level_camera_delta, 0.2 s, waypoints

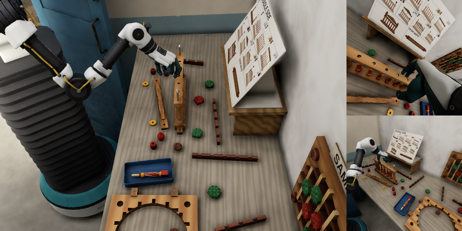R -73 800 990, 0 100 0, 98 0 -17, 47, tips 15 16 124, 24 78 126, 6 78 125, -10 41 66, -21 39 59. Base. Camera 1024, -5 73 68, 100 6 0

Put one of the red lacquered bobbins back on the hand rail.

R470524456500515500501t500500500i500500500m500500500r500500499l500500500 B500500500
